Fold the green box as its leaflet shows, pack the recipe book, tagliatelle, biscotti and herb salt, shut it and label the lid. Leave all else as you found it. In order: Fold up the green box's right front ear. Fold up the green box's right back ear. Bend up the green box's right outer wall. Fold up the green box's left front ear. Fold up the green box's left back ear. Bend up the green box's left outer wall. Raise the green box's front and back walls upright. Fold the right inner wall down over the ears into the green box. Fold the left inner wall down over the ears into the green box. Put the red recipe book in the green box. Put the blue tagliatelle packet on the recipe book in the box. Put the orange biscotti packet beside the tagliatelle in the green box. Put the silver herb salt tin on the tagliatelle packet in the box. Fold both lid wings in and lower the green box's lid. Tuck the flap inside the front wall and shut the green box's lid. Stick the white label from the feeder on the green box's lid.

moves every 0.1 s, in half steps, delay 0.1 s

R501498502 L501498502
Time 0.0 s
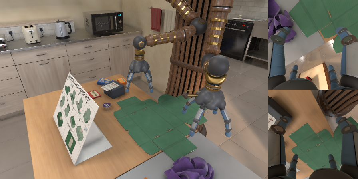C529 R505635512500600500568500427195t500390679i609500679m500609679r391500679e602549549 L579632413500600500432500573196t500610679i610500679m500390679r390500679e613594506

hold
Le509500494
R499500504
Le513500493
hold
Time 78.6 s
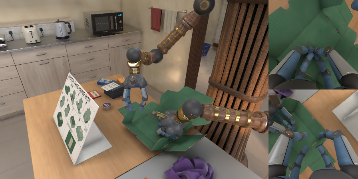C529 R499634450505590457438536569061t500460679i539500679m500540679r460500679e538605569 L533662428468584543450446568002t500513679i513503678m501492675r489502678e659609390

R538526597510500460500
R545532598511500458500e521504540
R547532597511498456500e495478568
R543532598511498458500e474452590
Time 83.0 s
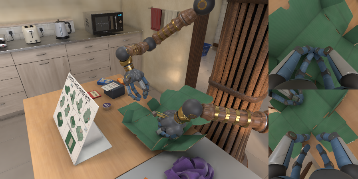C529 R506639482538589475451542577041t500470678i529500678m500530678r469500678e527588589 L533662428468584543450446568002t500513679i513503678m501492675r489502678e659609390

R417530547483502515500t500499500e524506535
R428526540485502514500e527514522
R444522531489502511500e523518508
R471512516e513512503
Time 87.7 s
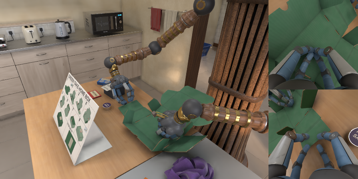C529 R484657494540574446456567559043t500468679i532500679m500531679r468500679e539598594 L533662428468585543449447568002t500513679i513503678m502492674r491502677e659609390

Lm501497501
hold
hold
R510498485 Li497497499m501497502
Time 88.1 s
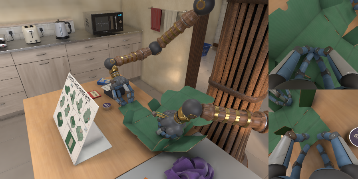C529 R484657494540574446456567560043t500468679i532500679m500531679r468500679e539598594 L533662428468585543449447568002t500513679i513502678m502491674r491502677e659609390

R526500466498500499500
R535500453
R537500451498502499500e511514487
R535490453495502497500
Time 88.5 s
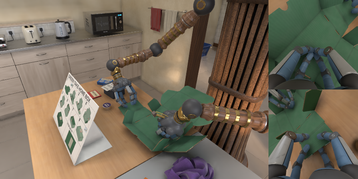C529 R490657486541573446456568559044t500468679i532500679m500531679r468500679e541600592 L533662428468585543449447568002t500513679i513503678m502491674r491502677e659609390

R532474458495500497500m500501500
R529458461500500500500
R529446461505500505500
R535450453518500512500e471480493
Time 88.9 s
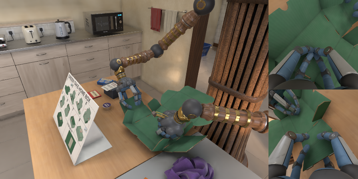C529 R497650477540573445457568559047t500468679i532500679m500535680r468500679e542602590 L533662428468585543449447568002t500513679i513503678m502491674r491502677e659609390

R544460441530500521500m500496499e449466480
R547474434538500527500
R548488431541500530500m500495499
R547498434543500530500m500495498 Li497498499
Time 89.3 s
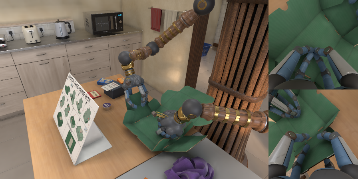C529 R505643466526590465447544573047t500468679i532500679m500535680r468500679e533596586 L533662428468585543449447568002t500513679i513503678m502491674r491502677e659609390

R544502439543500530500i500500499m500494498e431452396
R542508441541498530500e441452385
R538516447539500529500m499494498e457460377
R527514462528500519500i500501500
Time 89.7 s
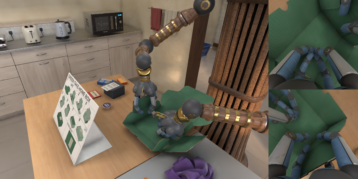C529 R514645454503600496441505580046t500468679i532500678m500534679r468500679e519586564 L533662428468585543449447568002t500513679i513503678m502491674r491502677e659609390

R512506482511500510500m500493498
hold
Rm500492498
Rt500499500i501501501r499500500
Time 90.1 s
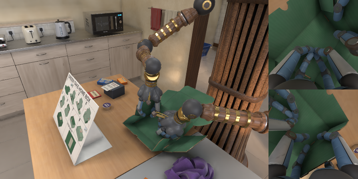C529 R516646451496600505441494581046t500468679i532500678m500534680r468500679e516582552 L533662428468584543449447568002t500513679i513503678m502492674r491502677e659609390

R491494513489500490500t500493500i507501501m500499498r494500500
R476484533474500480500t500488500i515500500m500506498r488500500 Lm502497502
R464474553462500473500t500484500i522500499m500515497r484500500e533530617
R457470563457500472500t500483500i527500498m500521498r481500500e544530619
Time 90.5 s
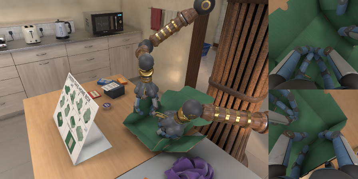C529 R513643455506599492441510580058t500459679i540500679m500538679r461500679e518585561 L533662428468584543450446568002t500513679i513503678m502492674r491502677e659609390

R453470566460500473500t500483500i518500500m500526498r482500500e550530603 Li497498499
R450466569467500476500t500489500i508500501m500516501e544520581
R450456567474500480500m500506502e529506563
R456444561484500486500e508490545
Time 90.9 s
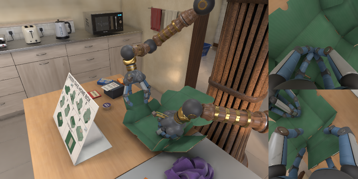C529 R503635469525590465446543572101t500441679i561500679m500562677r442500679e528591585 L533662428468585543449447568002t500513679i513503678m502492674r491502677e659609390

R461436556492500492500e495478535
R462436553495500495500e489472530 Li497499499m501497502
R462448553494500493500
R460472558490500492500
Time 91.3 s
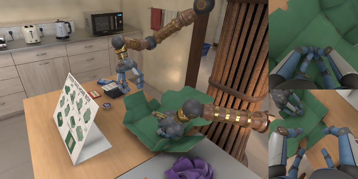C529 R494621482530585458449552569100t500440679i560500679m500560679r440500679e529587594 L533662428468584543449447568002t500513679i513503678m502492674r491502677e659609390

R464494553489500490500
R481502528494500493500
R495502505
Lm502497502
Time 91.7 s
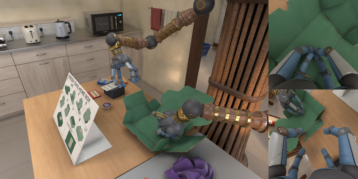C529 R487619490535581452452559565100t500440679i560500679m500560679r440500679e531587599 L533662428468585543449447568002t500513679i513503678m502492674r491502677e659609390

hold
Rt500492500i507500500m500495500r492500500
Rt500474500i517500501m500493503r483500501
Rt500474500i517500501r483500501
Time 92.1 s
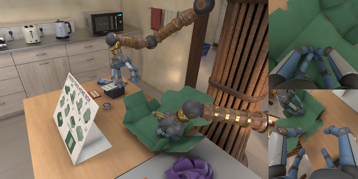C529 R487619490534581453452558565106t500431679i566500680m500557680r434500679e530587599 L533662428468585543449447568002t500513679i513503678m502492674r491502677e659609390

Rt500474497i517500500m500484496r483500500
Rt500474495i517500499m500484496r483500499
Rt500474493i517500498m500484495r483500498
Rt500477493i514500499m500485495r486500499
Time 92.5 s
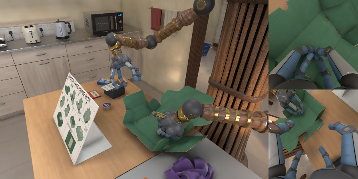C529 R487619490534581453452558565122t500400676i585500680m500542677r415500680e530587599 L533662428468585543449447568002t500513679i513503678m502492674r491502677e659609390

Rt500483494i511500499m500485494r490500499 Li497499499
Rt500488496i508500500m500485494r493500500
Rt500491497i507500499m500486492r493500499
Rt500492497i507500499m500486492r494500500
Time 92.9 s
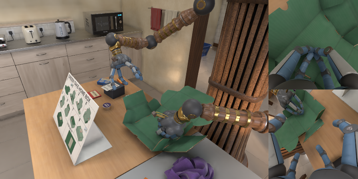C529 R487619490534581453452558565126t500377668i600500679m500523670r402500679e530587599 L533662428468585543449447568002t500513679i513503678m502492674r491502677e659609390

Rt500492497i507500499m500487491r494500499
Rt500493498m500487491r495500500
Rt500493497i505500499m500488490r495500499
Rt500493497i505500500m500488490r495500500
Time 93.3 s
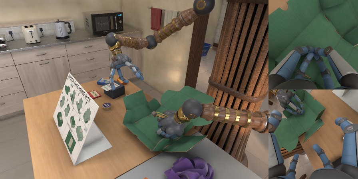C529 R487619490534581453452558565121t500369666i606500678m500509661r395500678e530587599 L533662428468585543449447568002t500513679i513503678m502492674r491502677e659609390

Rt500492495i505500499m500489489r495500499 Li497500499
Rt500493496i505500499m500490489r495500499
Rt500493496i506500499m500490489r494500499
Rt500494496m500491488 Li497499499
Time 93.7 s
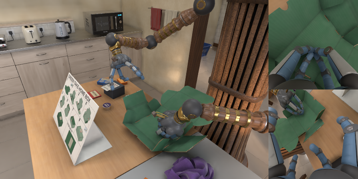C529 R487619490534581453452558565117t500360660i612500677m500496648r389500677e530587599 L533662428468585543449447568002t500513679i513504678m502492674r491502677e659609390

Rt500493495m500491488r496500499
Rt500494495m500492488 Lm502497502
Rt500495496m500493488
Rt500499499m500493488
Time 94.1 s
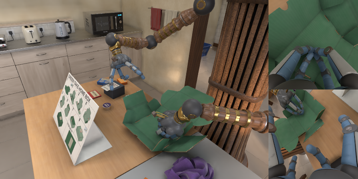C529 R487619490534581453452558565115t500350654i617500676m500485632r384500676e530587599 L533662428468585543449447568002t500513679i513504678m502492674r491502677e659609390

Rt500501501m500494489
Rm500494490
Rt500502501m500495491
Rt500501500m500495491
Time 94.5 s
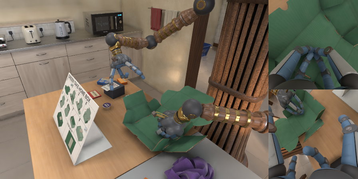C529 R487619490534581453452558565108t500351655i617500676m500478621r384500676e530587599 L533662428468585543449447568002t500513679i513504678m502492674r491502677e659609390

Rt500499499
Rt500497498
R501502502 Li497498499
R489520522505500505500t500500499 Lm502498502
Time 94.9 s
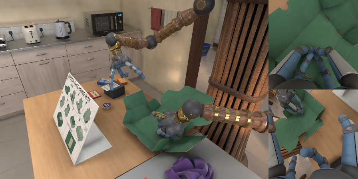C529 R487619490534581453452558565105t500350653i617500676m500474613r384500676e530587599 L533662428468585543449447568002t500513679i513504678m502492674r491502677e659609390

R476542544513500509500t500502502e503492518
R470556558515500510500t500504502e504490524
R467562565516500512500t500506503e508494523
R467564565518500512500t500504502e510494520
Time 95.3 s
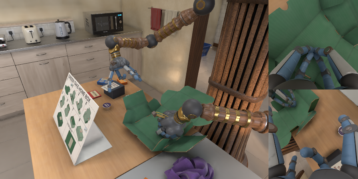C529 R482630501529587460448549570102t500353655i617500676m500474613r384500676e531586602 L533662428468585543449447568002t500513679i513504678m502492674r491502677e659609390

R470564560520500513500t500505502e506496515
R479568545521500515500e506502509
R492570525518500514500e506508500
R510558499515500510500e509512494
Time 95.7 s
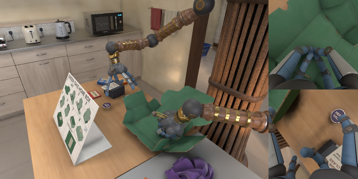C529 R475645513520594473444534576096t500359658i617500676m500474613r384500676e534586606 L533662428468585543449447568002t500513679i513504678m502492674r491502677e659609390

R524542481e510516489
R535524468495500497500e515522488
R544512462482500488500e524530489
R546514461472500481500 Li497497499
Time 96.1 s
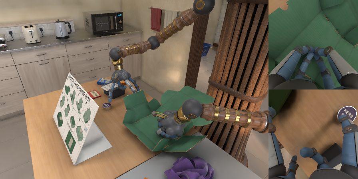C529 R481653508520594473444533576096t500359658i617500676m500474613r384500676e536590604 L533662428468585543449447568002t500513679i513504678m502492674r491502677e659609390

R546522463464500474500
R546526461462500473500
R547526459462500475500
R545514453470500479500e533536475
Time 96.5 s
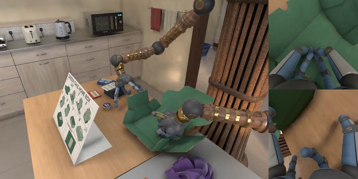C529 R492658499536579451453561563096t500359658i617500676m500474613r384500676e546599601 L533662428468585543449447568002t500513679i513504678m502492674r491502677e659609390

R546498448479500485500t500502502e521526478
R544492449480500489500e522526475
R542494447477498490500t500502502e528530472
R539496450471498491500e531532469
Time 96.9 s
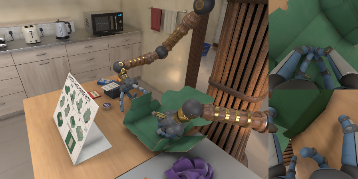C529 R502657488545564437461577550094t500361660i617500676m500474613r384500676e552607595 L533662428468585543449447568002t500513679i513504678m502492674r491502677e659609390

R537500453467496492500e537532467 Lm502498502
R534508458469498502500t500499499e540530471
R532516465478502510500t500499499
R532512465489510507500
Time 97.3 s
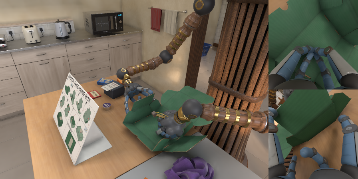C529 R510658477547547426462587531093t500361660i617500676m500474613r384500676e561614589 L533662428468585543449447568002t500513679i513504678m502492674r491502677e659609390

R533506462496520501500
R531502467498522499500
R523500471499520498500r500502500
R506498478505514495500 Li497498499
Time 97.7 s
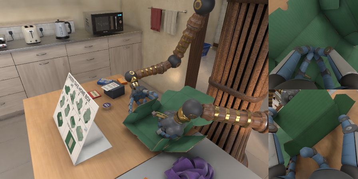C529 R517659470536544418465588532094t500361660i617500676m500474613r384499676e577622584 L533662428468584543449446568002t500514679i513504678m503492674r491502677e659609390

R491496482508506492500
R479498483509500487500r500499500e442482509 Lm502497501
R472498481510500485500r501497501e424474510
R467498478512500484500r503496502e423472500
